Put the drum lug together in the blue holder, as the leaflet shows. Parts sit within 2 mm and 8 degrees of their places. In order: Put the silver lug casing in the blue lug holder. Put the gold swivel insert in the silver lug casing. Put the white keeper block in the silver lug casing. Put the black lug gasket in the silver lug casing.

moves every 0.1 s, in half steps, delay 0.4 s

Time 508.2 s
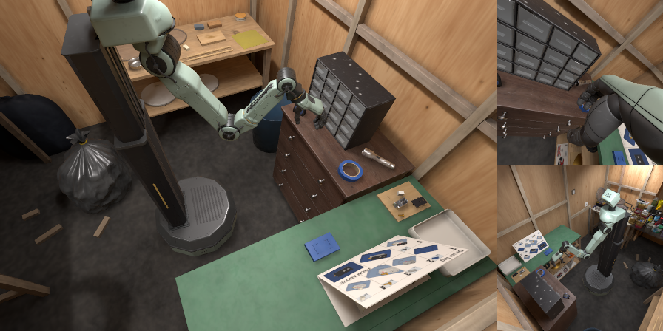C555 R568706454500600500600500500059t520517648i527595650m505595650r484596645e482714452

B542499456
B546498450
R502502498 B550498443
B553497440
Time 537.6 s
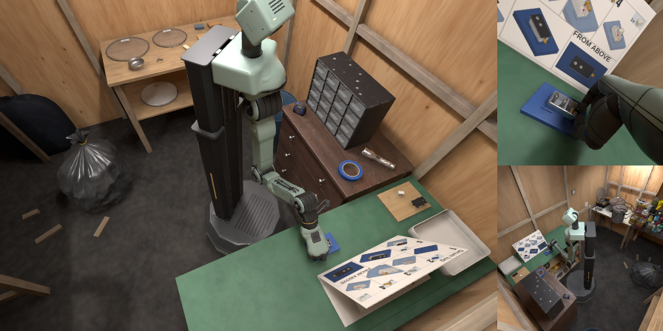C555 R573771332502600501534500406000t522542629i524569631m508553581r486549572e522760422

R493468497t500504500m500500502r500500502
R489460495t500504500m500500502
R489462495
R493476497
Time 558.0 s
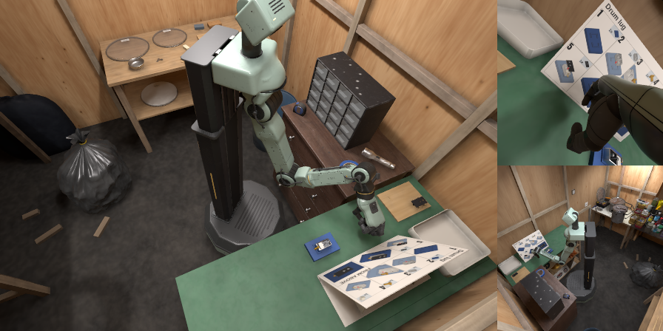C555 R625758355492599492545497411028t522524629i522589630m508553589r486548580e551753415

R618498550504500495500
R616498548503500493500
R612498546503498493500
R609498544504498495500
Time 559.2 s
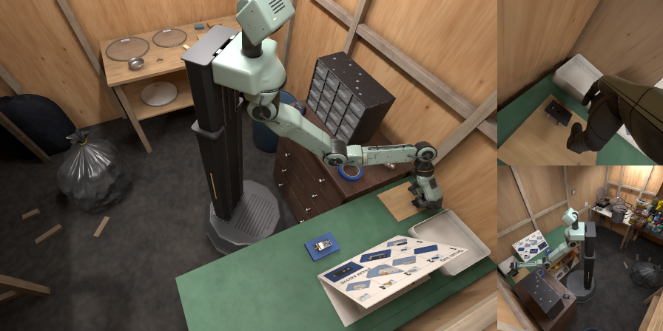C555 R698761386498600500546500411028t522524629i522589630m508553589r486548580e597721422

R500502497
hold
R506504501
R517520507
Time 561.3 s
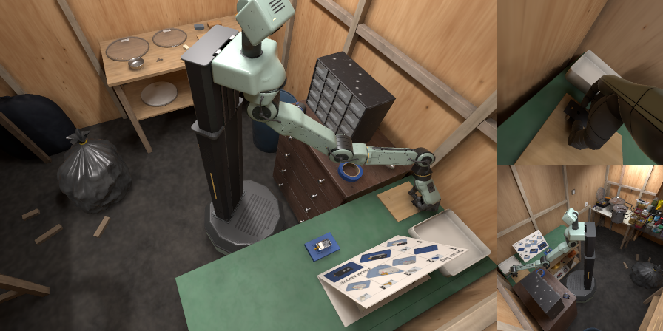C555 R705773389500600500546500411018t522530629i523582631m508553589r486548580e601715423

R500494500t500504499i500496499m500500496r500500496
R496474498t500503500m500500496r500500497
R491458497i501496499m500500496r500500497
R487456495m500500496r500501497
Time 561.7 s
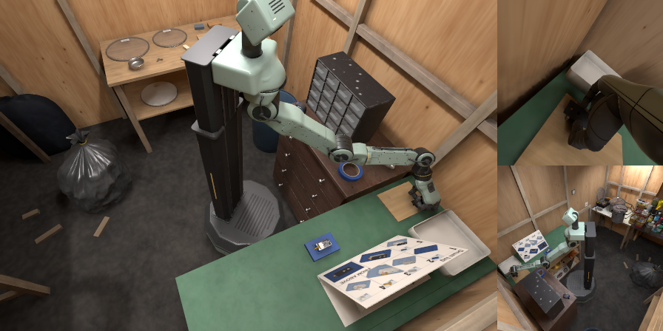C555 R705773389500600500546500411017t522530628i523580630m508553587r486549577e601715423

R487464495m500500496r500501497
R492480496r500501497
hold
hold
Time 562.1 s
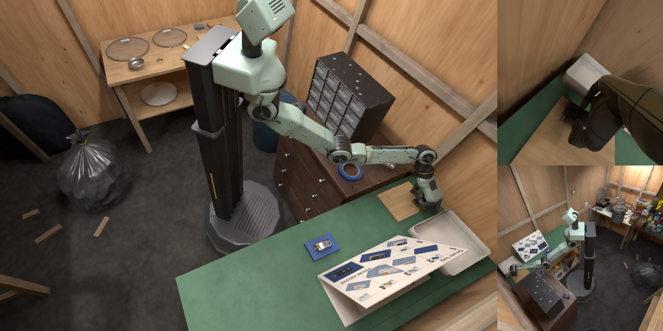C555 R703767388501600500546500411016t523531629i523579630m508553582r486549573e600716423

R483484493
R461470483500500497500
R441474475
R428488470500500497500
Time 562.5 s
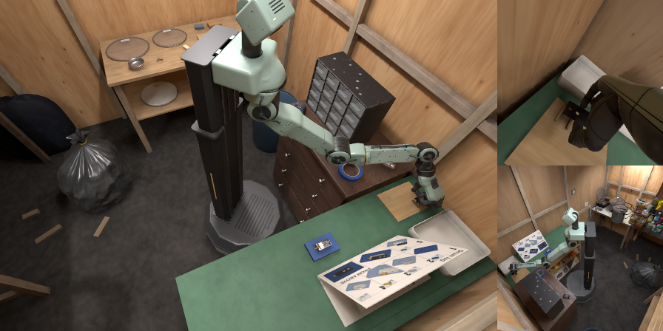C555 R702763387500600500546500411016t523531629i524579630m508553578r486550570e599717423

R420496466
R408500459502502499500
R396500456500502497500
R386502452500500497500
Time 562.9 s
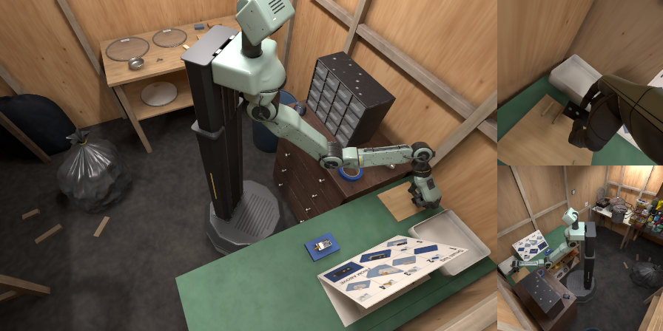C555 R694758384502600500546499411016t523531629i524579630m508553578r486550570e594725421

R382502450502500499500
R381502449502502499500
R381502449502502499500
R381502449502502499500
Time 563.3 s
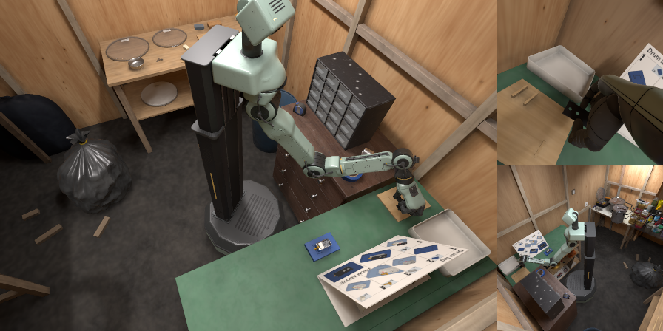C555 R671758374506600501545498411016t523531629i524579630m508553578r486550570e579738418

R381500449500502497500
R381498449500500497500
R381496449502500499500
R381496449502502499500
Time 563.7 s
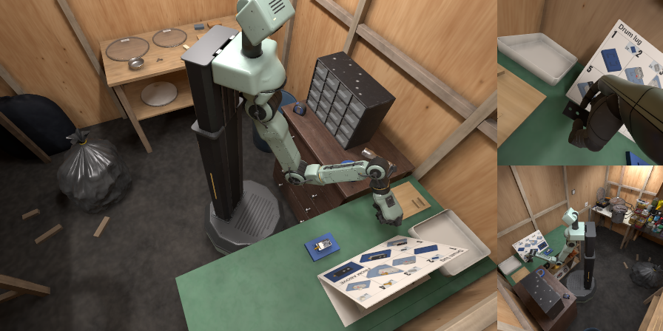C555 R646758363508600502544498410016t523531629i524579630m508553578r486550570e560749415

R381496449500502497500
R382496450500502497500
R388496454500502497500
R396502456
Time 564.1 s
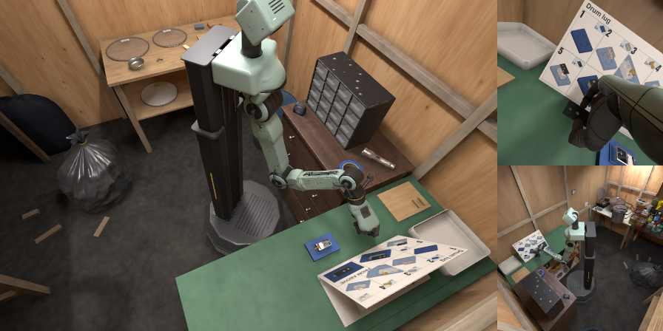C555 R620757352511599502544497410016t523531629i524579630m508553578r486550570e544756414

R408508459502500499500
R433518471
R459526483500502500500
R481520494
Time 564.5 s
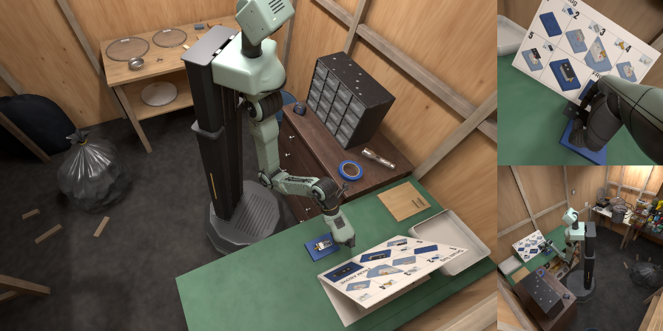C555 R594756341515599502543496410016t523531629i524579630m508553578r486550570e531759415

hold
R502500499
hold
R500500500
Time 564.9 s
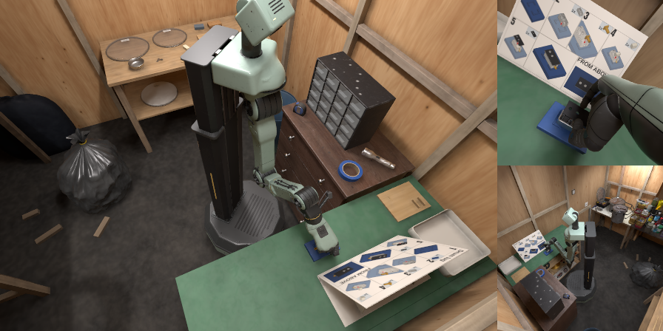C555 R581760336516599503543496410016t523531629i524579630m508553578r486550570e524760417

hold
R501504502
R507516503502502499500
R508522504502504499500
R505520504
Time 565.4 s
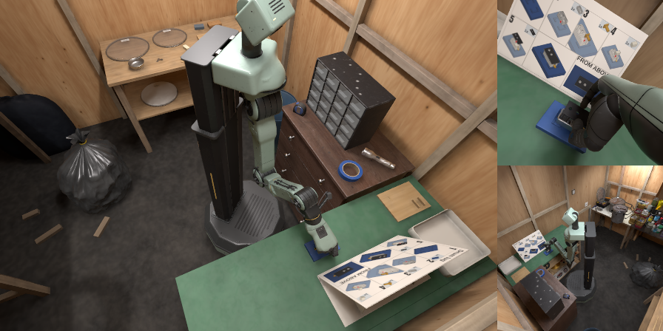C555 R581760335516599503542496410016t523531629i524579630m508553578r486550570e524760418

R503514500
hold
R498502501
R497502502
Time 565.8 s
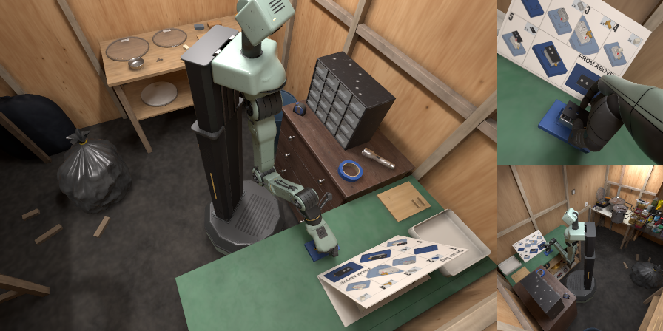C555 R582763336516599504541497409016t523531629i524579630m508553578r486550570e523760420

R498502504
R500502503500500503500
R502504499498500504500
R502508499497500507500
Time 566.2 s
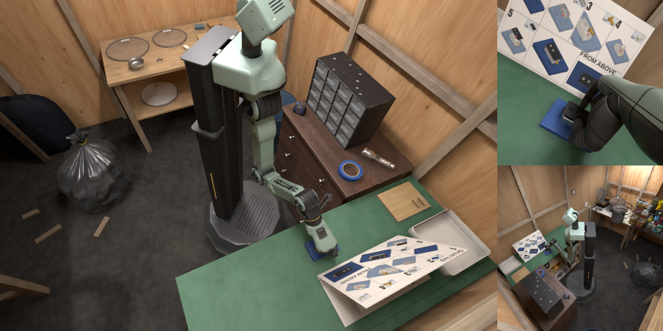C555 R582765336516599504541497409016t523531629i524579630m508553578r486550570e522760421

R501508502497500507500
R501508502496500505500
R500506500498500504500
R500504500
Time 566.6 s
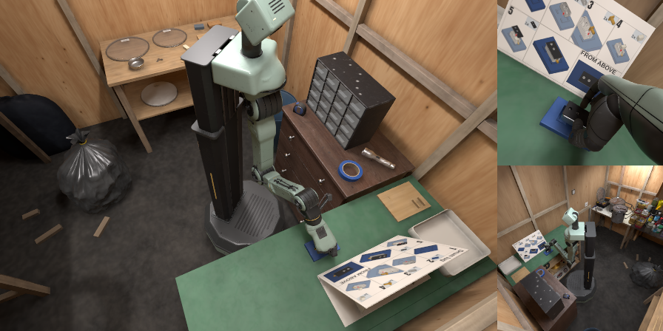C555 R582766337515599503541497409016t523531629i524579630m508553578r486550570e522760422

Rt501502498i500497499m500501499r500501499
hold
hold
hold
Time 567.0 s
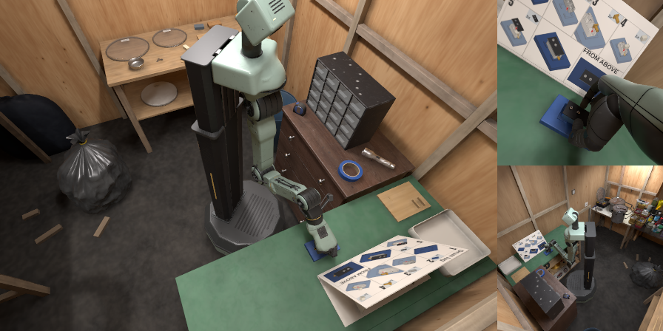C555 R582768337510599501541496409016t523532629i524579630m508553578r486550570e522760422

hold
Rt500501500i500499500
Rt500499500i500501500
hold
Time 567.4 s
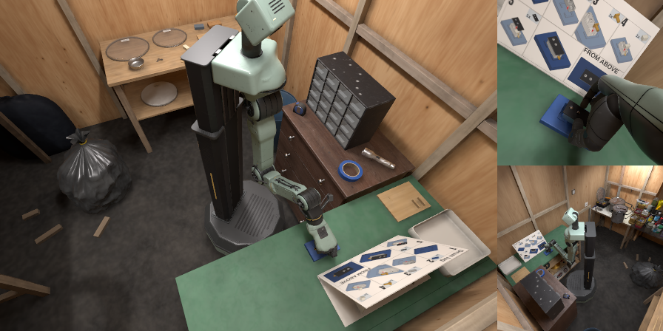C555 R582768337510599501541497409016t523532628i523580631m508554577r486551569e522760422

Rt500498500i500501500
Ri500501500
Rt500497500i500503500
Rt500494500i499507500m500499503r500499502
Rt499493501i499508500m500499506r500498506
Rt499495500m500499508r500498507
Rt499498500m500500507r500499507
Rm500500506r500500505
R500498500
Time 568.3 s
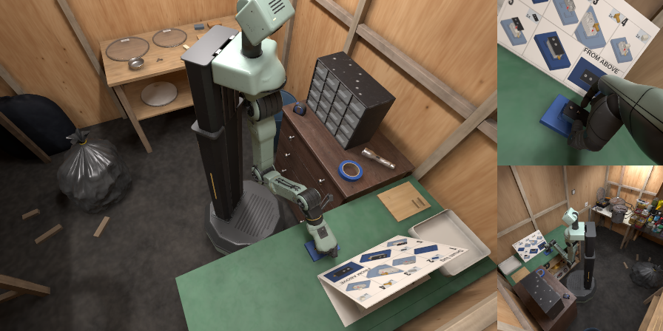C555 R582768337510599501541497409022t523527628i523584631m508553578r486551569e522760422

R498486501r500500502
R496468501
R483450500
R468440503
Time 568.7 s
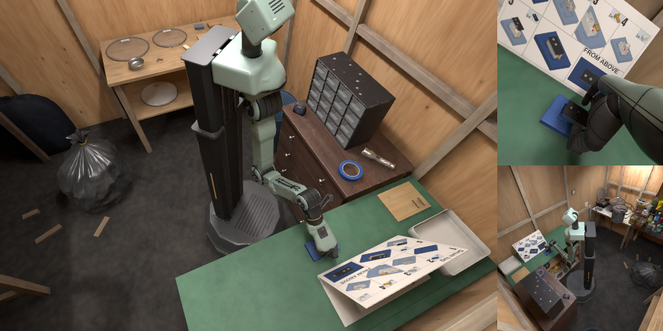C555 R582768337510599501541497409029t522523629i522590631m508552587r486548578e522760422

R462434505
R462436505
R470448502
R477462502
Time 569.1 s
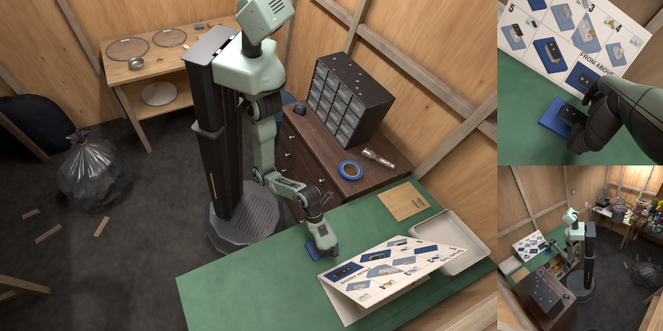C555 R580762337510599501541496409029t522523629i522590631m508552589r486548580e524760419

R488478501
hold
hold
hold
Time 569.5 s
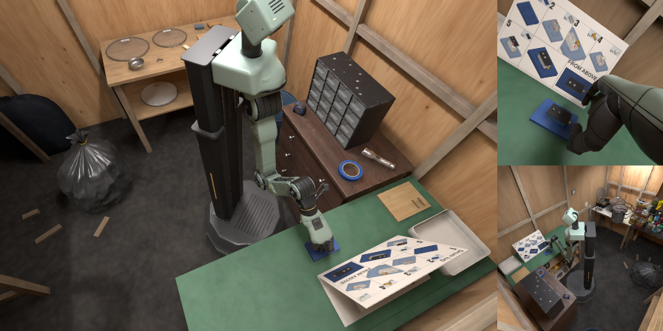C555 R573748338511599500541496409029t522523629i522590631m508552589r486548580e526759413

hold
hold
hold
hold
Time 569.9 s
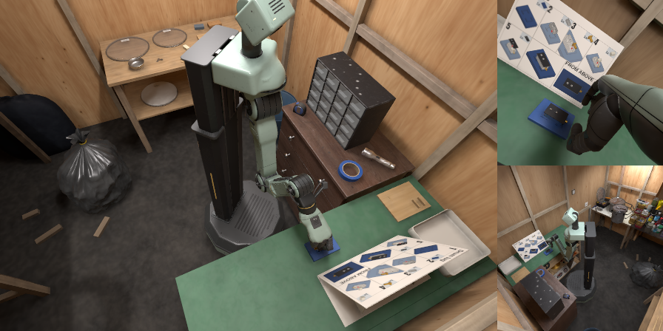C555 R571745338510599501541497409029t522523629i522590631m508552589r486548580e526758410

hold
hold
hold
hold
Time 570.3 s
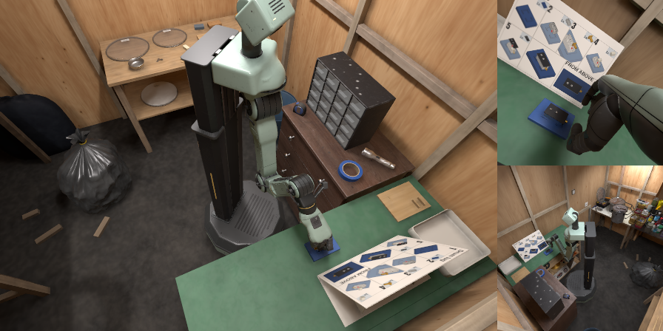C555 R571745338510599501541497409029t522523629i522590631m508552589r486548580e527758410

hold
hold
hold
hold
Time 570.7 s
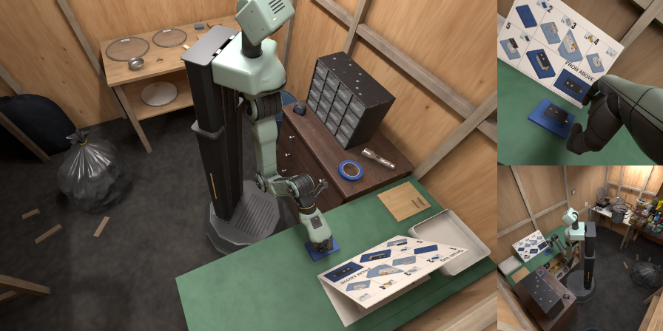C555 R571745338510599501541497409029t522523629i522590631m508552589r486548580e527758410

done
